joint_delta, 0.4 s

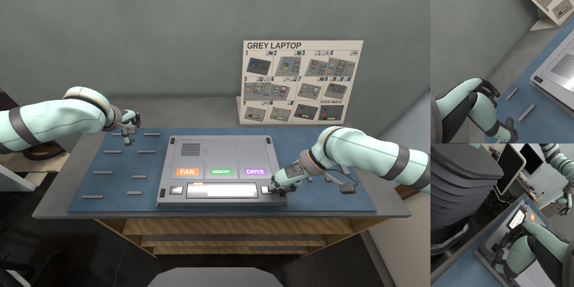R joints 45 71 -50 122 116 -71 -23, 362 -184 43, -2 -6 -100, -6 100 -6, 3, tips 15 27 90, 15 47 92, 6 37 54. L joints 64 73 -57 118 75 -81 87, 514 240 115, 0 0 -100, -100 3 0, 31, tips 13 -9 92, 13 -70 92, 5 -36 62. Torso joints 244. Base. Head 0 43. Camera 139 0 525, 64 0 -77, 0 -100 0

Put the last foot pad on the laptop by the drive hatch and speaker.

R498499500500498501499504t500497500i499503500m500500500 L500500500500500500500501t500500500i500500500m500500500 B500500500
